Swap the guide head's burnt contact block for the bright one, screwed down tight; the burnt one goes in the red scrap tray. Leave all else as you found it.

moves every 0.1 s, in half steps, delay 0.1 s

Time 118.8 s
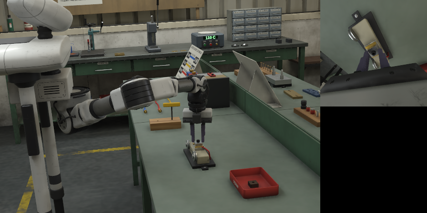C515 R531645658500600500599500488023e480576584

R500500500500380500500
R500500500500374500500e508530494
R500500500500374500500
R500500500500374500500e507530496
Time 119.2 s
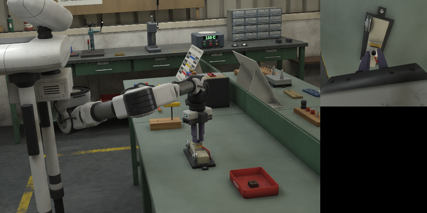C515 R531645658500600500582500557021e482582582

R500500500501374502500
R500500500501374502500e507526499
R500500500501374502500
R500500500500374500500e506524498
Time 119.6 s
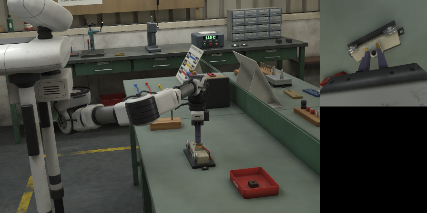C515 R531644658500600500497500600021e483588581

R500502500500374500500
R498500501500374500500e506520500
R500500500500374500500
R500500500501374502500e504516502
